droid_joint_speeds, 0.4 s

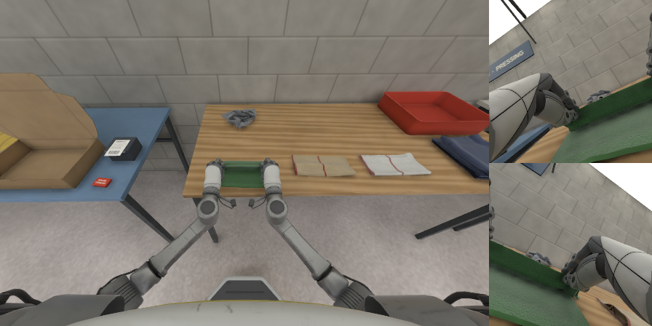R joints 3 13 -35 95 -83 -34 103, 616 -84 49, 82 11 -55, 56 -9 82, 1, tips 17 41 134, 27 56 136, 6 61 138, -12 53 132. L joints 5 19 -39 96 -79 -40 104, 615 103 48, 82 -10 -56, -57 -10 -82, 0, tips 17 -43 135, 26 -56 136, 9 -59 138, -11 -51 131. Torso joints 727. Base. Head 0 49. Camera 132 0 623, 66 0 -75, 0 -100 0

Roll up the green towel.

[-0.05, -0.02, -0.06, 0.18, 0.62, -0.07, -0.64, 1.00, 0.000, 0.000, 0.000, 0.000, 0.000, 0.000, 0.000, 0.000, 0.000, 0.000, 0.000, 0.000, -0.05, -0.01, -0.03, 0.17, 0.48, -0.03, -0.48, 1.00, 0.000, 0.001, 0.000, 0.000, 0.000, 0.000, 0.000, 0.000, 0.000, 0.000, 0.000, 0.000, -0.001, 0.000, 0.000, 0.000, 0.00, 0.00]
